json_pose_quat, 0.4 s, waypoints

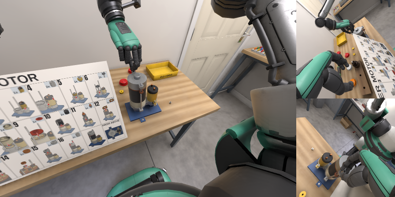R 471 -121 222, -1 0 -100, -96 -29 1, 1, tips 16 40 123, 23 56 125, 6 56 124, -10 43 56, -22 42 51. L 495 212 338, 1 0 -100, -18 98 0, 41, tips 15 -19 124, 24 -75 126, 6 -75 126, -10 -40 66, -21 -39 59. Base. Camera 136 -33 422, 60 -30 -74, -39 -92 5
{"right": {"position": [0.471, -0.121, 0.222], "rotation": [0.000, 0.803, -0.597, -0.004], "gripper": 0.001, "thumb": [0.016, 0.040, 0.123], "index": [0.023, 0.056, 0.125], "middle": [0.006, 0.056, 0.124], "ring": [-0.010, 0.043, 0.056], "little": [-0.022, 0.042, 0.051]}, "left": {"position": [0.495, 0.212, 0.338], "rotation": [0.006, -0.092, 0.996, 0.001], "gripper": 0.041, "thumb": [0.015, -0.019, 0.124], "index": [0.024, -0.075, 0.126], "middle": [0.006, -0.075, 0.126], "ring": [-0.010, -0.040, 0.066], "little": [-0.021, -0.039, 0.059]}, "base": [0.000, 0.000, 0.000]}

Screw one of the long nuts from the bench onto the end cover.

{"right": {"position": [0.469, -0.122, 0.215], "rotation": [0.000, 0.599, -0.801, -0.002], "gripper": 0.000, "thumb": [0.016, 0.047, 0.121], "index": [0.022, 0.052, 0.124], "middle": [0.006, 0.053, 0.123], "ring": [-0.010, 0.044, 0.056], "little": [-0.021, 0.041, 0.051]}, "left": {"rotation": [0.006, -0.089, 0.996, 0.003], "gripper": 0.042, "middle": [0.006, -0.075, 0.125], "ring": [-0.010, -0.041, 0.066], "little": [-0.022, -0.039, 0.059]}}
